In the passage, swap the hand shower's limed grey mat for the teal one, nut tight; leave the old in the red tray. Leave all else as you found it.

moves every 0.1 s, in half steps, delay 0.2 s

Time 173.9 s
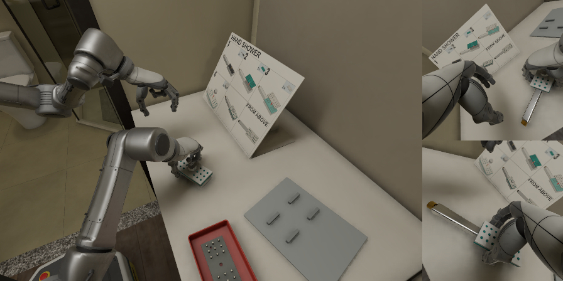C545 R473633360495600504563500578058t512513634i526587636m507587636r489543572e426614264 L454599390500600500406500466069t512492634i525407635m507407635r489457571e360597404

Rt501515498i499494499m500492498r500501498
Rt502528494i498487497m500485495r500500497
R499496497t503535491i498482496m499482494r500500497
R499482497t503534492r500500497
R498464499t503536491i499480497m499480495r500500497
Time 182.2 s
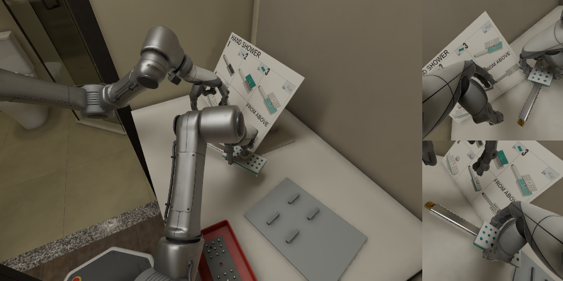C545 R513620361495600504560500580052t513515634i526583635m508583636r489547560e474611266 L494600390500600500407500463069t512492634i525407635m507407635r489457571e399597400

Rt503537491
Rt503538491
R505496491500502500500t503538491
R515494476500508500500t503538491
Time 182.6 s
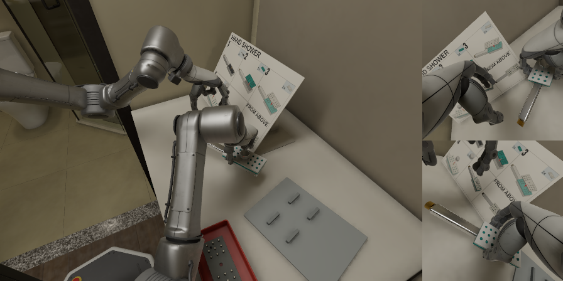C545 R513620361495600504560500580052t513515634i526583635m508583636r489547560e474611266 L494599390500600500407500463069t512492634i525407635m507407635r489457571e399597400

R525494459500516500500t503538490
R536496442500522500500t503538490
R545496434500526500500t503538490
R547496430500528500500t503538491
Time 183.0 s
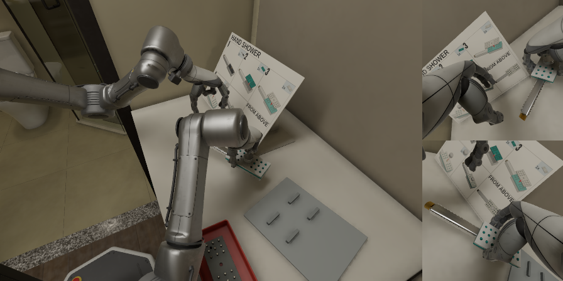C545 R518620355495600504567500574052t513515634i526583635m508583636r489547560e474612261 L494599390500600500407500463069t512492634i525407635m507407635r489457571e399597400

R548496428500528500500t503538491m498481494
R547496430500528500500t503538490
R550494434498530499500t503538490
R555494437498530499500t503538490
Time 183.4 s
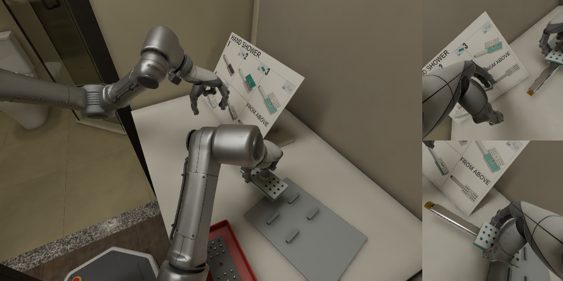C545 R528621339495600506581500559052t513515634i526583635m507583636r489547560e473614254 L494599390500600500407500463069t512492634i525407635m507407635r489457571e399597400

R562496450498526499500t503538490
R570496468501520498500t503538490
R576494489501512498500t503538490m500481494
R579494509t503538490
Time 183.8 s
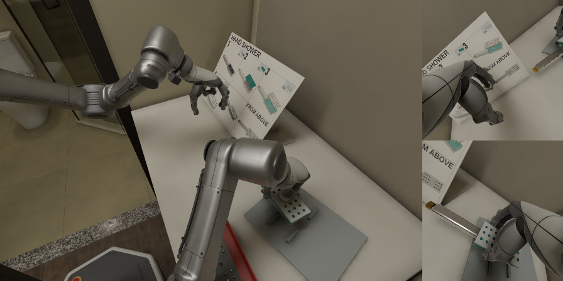C545 R542620327496600507591501541052t513515634i525583635m506583636r489547560e476612251 L494599390500600500407500463069t512492634i525407635m507407635r489457571e399597400

R578494524t503538490
R576494532499498497500t503538490
R575492534t503538490
R575492534t503538491
